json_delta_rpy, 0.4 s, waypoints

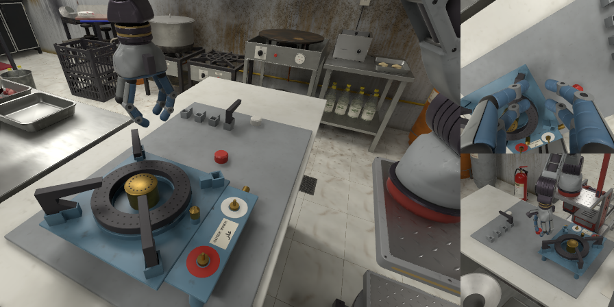R 899 191 164, -1 -2 -100, -44 -90 2, 24, tips 18 -20 146, 18 20 147, -18 20 146, -18 -20 146. Base. Camera 553 557 417, 31 -74 -59, -91 -41 4

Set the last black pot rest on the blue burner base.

{"arm": {"position": {"x": -22.7, "y": -89.2, "z": -10.4}, "rotation": {"roll": 0.0, "pitch": -0.6, "yaw": 36.5}, "thumb": {"thumb_x": 0.0, "thumb_y": -0.1, "thumb_z": 0.0}, "index": {"index_x": 0.0, "index_y": -0.1, "index_z": 0.0}, "middle": {"middle_x": 0.0, "middle_y": 0.2, "middle_z": 0.0}, "ring": {"ring_x": 0.0, "ring_y": -0.4, "ring_z": 0.0}}, "base": {"forward": 0.1, "left": 0.0, "turn_left": 0.0}}
